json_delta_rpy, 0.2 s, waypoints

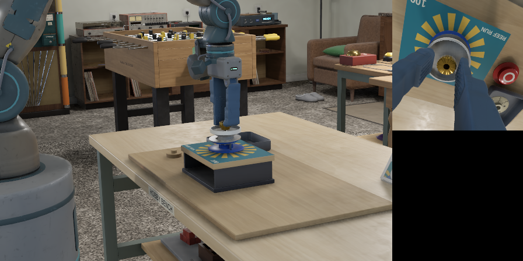R 529 4 149, -1 0 -100, -9 100 0, 35. Camera -70 -1352 460, 36 91 -22, 93 -37 -4

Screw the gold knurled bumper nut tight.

{"arm": {"position": {"x": -8.2, "y": -3.6, "z": 0.7}, "rotation": {"roll": 0.0, "pitch": 0.1, "yaw": 31.0}}}
